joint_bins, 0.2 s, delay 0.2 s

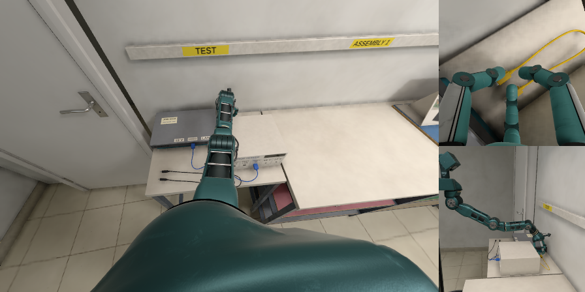R joints 22 56 41 12 -54 126, 705 -278 847, 13 -40 -91, -94 -33 1, 24, tips 0 -20 153, 18 10 152, -17 10 153. Torso joints 583. Base. Head -17 55. Camera 99 -22 1467, 55 -17 -82, -30 -96 0

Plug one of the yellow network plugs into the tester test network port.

128 128 121 130 135 126 41 128 128 128 128 128 128 128 128 128 128 128 128 128 128 128
